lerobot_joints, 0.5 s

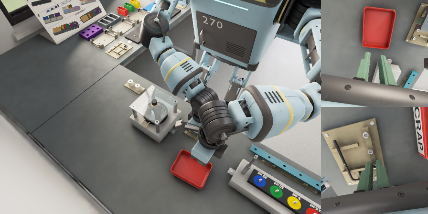R joints 104 -11 -111 65 -88 70 -12, 456 116 31, 0 0 -100, 100 -1 0, 9. L joints 107 30 -87 72 87 -91 -48, 596 208 172, 0 0 -100, -100 1 0, 19. Torso joints 456. Base. Camera 872 272 781, -46 -38 -80, -60 80 -3
{"right_j1.pos": 103.5, "right_j2.pos": -11.4, "right_j3.pos": -110.7, "right_j4.pos": 65.1, "right_j5.pos": -88.1, "right_j6.pos": 69.9, "right_j7.pos": -11.8, "right_grip.pos": 8, "left_j1.pos": 107.5, "left_j2.pos": 30.0, "left_j3.pos": -87.2, "left_j4.pos": 72.5, "left_j5.pos": 87.1, "left_j6.pos": -90.6, "left_j7.pos": -48.3, "left_grip.pos": 17, "t1.pos": 456.0, "forward.pos": 0.0, "left.pos": 0.0, "turn_left.pos": 0.0}

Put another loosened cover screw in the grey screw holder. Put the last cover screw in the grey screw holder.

{"right_j1.pos": 103.2, "right_j2.pos": -11.5, "right_j3.pos": -110.8, "right_j4.pos": 64.8, "right_j5.pos": -88.3, "right_j6.pos": 69.7, "right_j7.pos": -11.4, "right_grip.pos": 18, "left_j1.pos": 107.5, "left_j2.pos": 30.0, "left_j3.pos": -87.2, "left_j4.pos": 72.5, "left_j5.pos": 87.1, "left_j6.pos": -90.6, "left_j7.pos": -48.3, "left_grip.pos": 17, "t1.pos": 456.0, "forward.pos": 0.1, "left.pos": 0.0, "turn_left.pos": 0.0}
